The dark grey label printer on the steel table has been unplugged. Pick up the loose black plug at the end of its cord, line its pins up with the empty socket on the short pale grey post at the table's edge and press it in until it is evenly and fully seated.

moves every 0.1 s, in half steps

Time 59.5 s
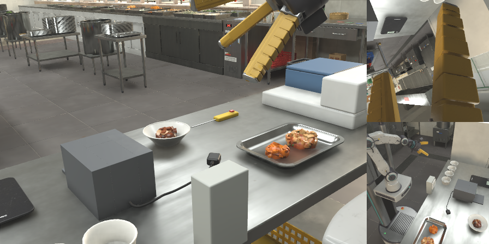C521 R514518379419559499487481403101e628468381

R500500504
R501504513499504498500
R501512530498510497494
R501526557497518495500
R502540587497528490493
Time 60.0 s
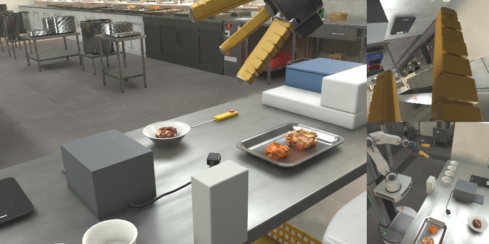C521 R514520385421561504480481404095e627468379

R504552611495536487500
R505558624492540486495
R504560630492542486500
R505560631492540486494
R508562632492540486500
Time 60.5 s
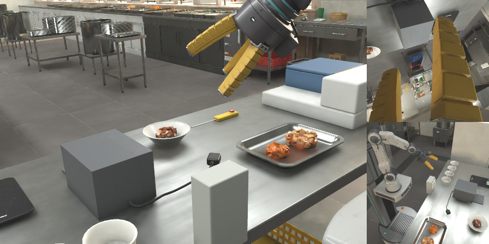C521 R514537417436572526444479420082e612465378

R509562631489538485494
R509564631489538485500
R509564631487536486494
R510566628487534486500
R510568628486530485494
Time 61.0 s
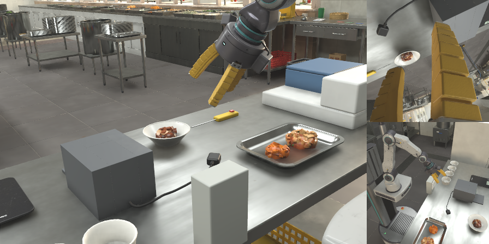C521 R516554448456583534419480445071e590467391

R511570626484530484500
R511572621482528485495
R509576619482526485500
R509578615479526484495
R509582606477524484500
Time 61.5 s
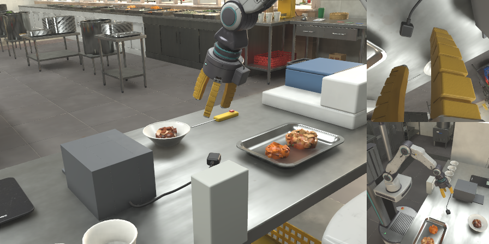C521 R517573478477594526406485469061e571481417

R508584597476520482500
R506580582476516482497
R503570561477514484500
R503562545478512483500
R503552533480508486500
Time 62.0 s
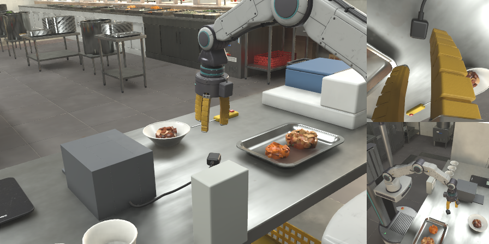C521 R518593495496600506401497485059e560508439

R501542522484506488500
R500526512492504493500
hold
R500500500500500500500
hold
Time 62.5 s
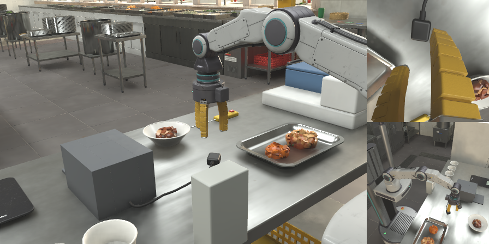C521 R518598497500600500401500487059e557522445

hold
hold
R503506494500498500497
R504516484500496500500
R507530473500492500500
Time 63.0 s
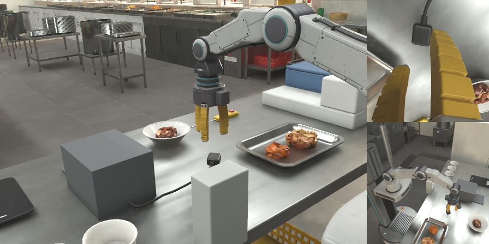C521 R518600495500600500401500485057e557521444

R508542465501490502494
R508552465500490500500
R507554473500492500500
R504550484
R503540489500498500500
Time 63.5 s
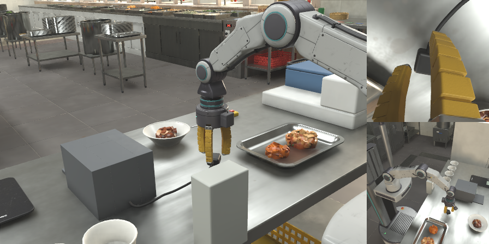C521 R519613488500600500402500478053e555519443

R501526495500498500500
R502512499500498500497
R503504501
hold
hold
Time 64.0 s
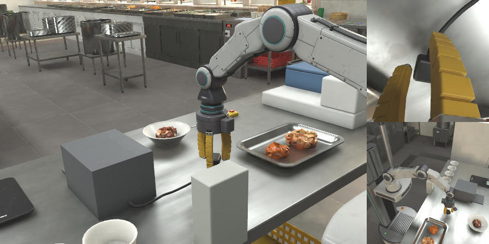C521 R519616488500600500403500477052e555521443

R500500500500500500460
R500500500500500500460
R500500500500500500460
R503500501501500502490
R503500501501500502490
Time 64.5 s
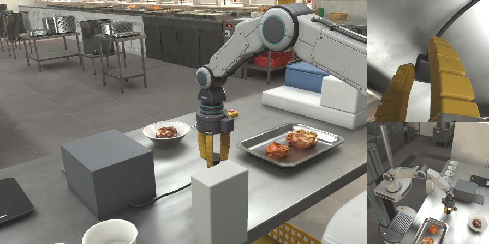C521 R519616487500600500403500477041e555521443

R503500501500500500490
R503500501500500500490
R502500499500500500490
R502500499500500500490
hold
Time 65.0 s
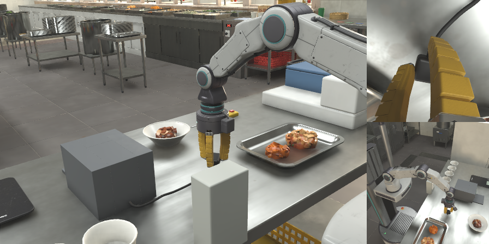C521 R519616487500600501403500477040e555520443

hold
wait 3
R501488497500510500500
R499474491500522500500
R494450478500540500500
R489434462500554500500
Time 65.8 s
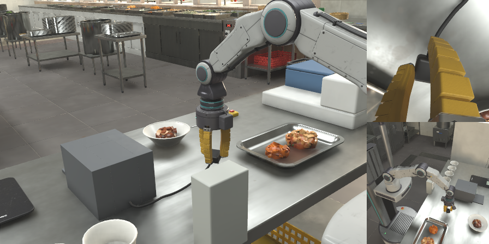C521 R519611485500600500400500493040e555516441

R485428446500566500500
R484434433500570500500
R483440427498572501500
R482444425497570499500
R482448425497568499500
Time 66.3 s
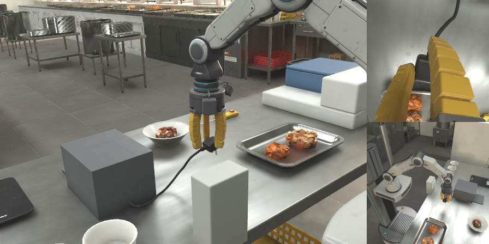C521 R514594468500600501415499553040e556499428

R483452424500566500500
R485458423500566500500
R485460423500564500500
R486464425499560498500
R487466426499558498500
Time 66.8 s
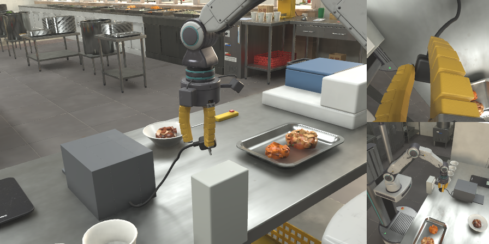C521 R509583448500600500460499591040e557488414

R488468428500558500500
R492470431500558500500
R496474433500556500500
R497478435500554500500
R501482442500552500500
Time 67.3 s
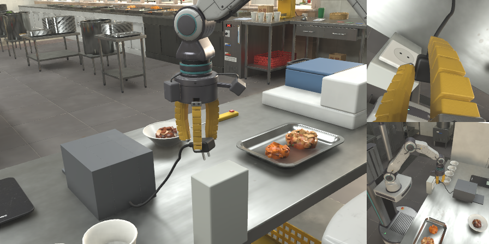C521 R507576431500600500506500600040e559482403

R505488449500548500500
R507492464500536500500
R507494480500522500500
R507498492500510500500
R503498498500504500500
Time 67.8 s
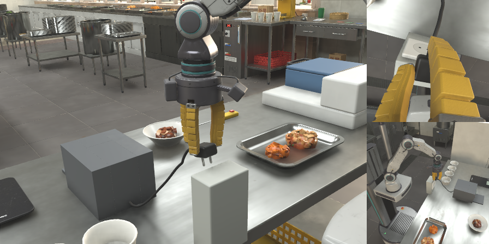C521 R508574420500600500538500593040e561479398

hold
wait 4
R504498502
hold
hold
hold
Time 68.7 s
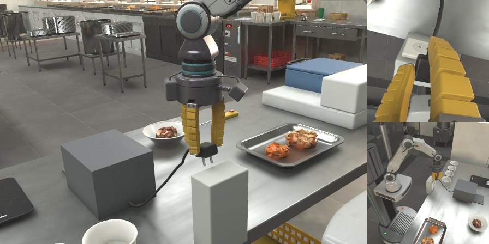C521 R508574420500600500538500592040e561479398

R502504499
R503508494500502500500
R504514491
R502516492500502500500
R500516500
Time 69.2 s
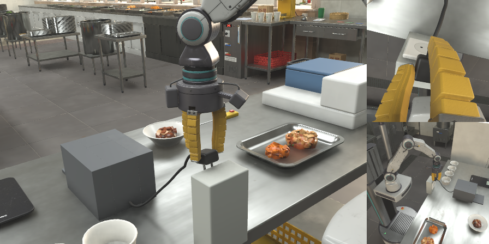C521 R508577418500600500539500592040e561479398

R496514509
R490516515
R489522518
R489526518
R492528514
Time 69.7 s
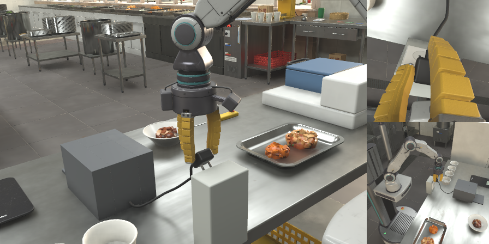C521 R506580422500600500540500592041e557482400

R494530510
R496528509
R498524508
R500520504
hold
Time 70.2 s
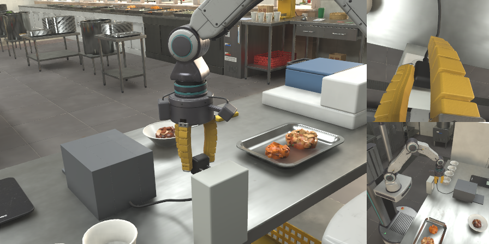C521 R504584424500600500539500592041e554485402

hold
hold
R501508502
R501510502
hold
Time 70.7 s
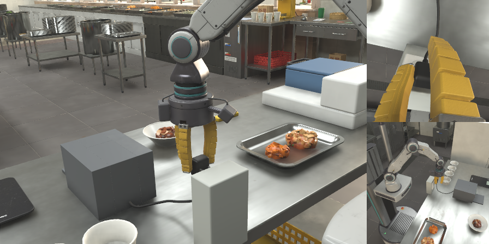C521 R504585424500600500539500592041e554485403

hold
R500502504
R496498509
R492498514
R489502518500498500500
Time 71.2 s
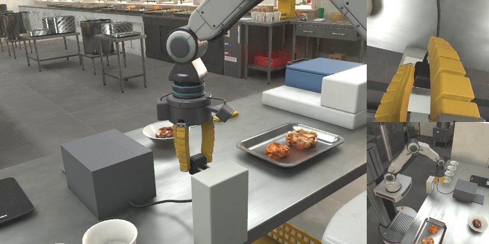C521 R503585425500600500539500592040e553486403

R491514517
R494524513
R497534506
R499536503
R503534501
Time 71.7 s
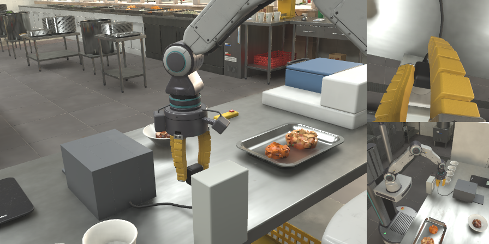C521 R501593428500600500539500592040e549490406

R503526498
R505518497
R506510494
R506502494
R508500493
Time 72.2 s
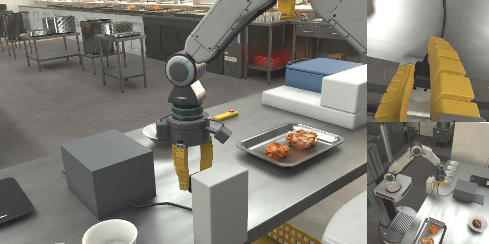C521 R502596426500600500539500592040e548492406

R508500493
R508500493
R508498493
R509500492
hold
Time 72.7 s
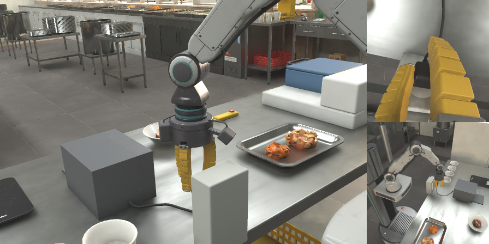C521 R504596425500600500539500592040e549490405

R505500497
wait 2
R509500492
R514500485
R518500480
R520500479
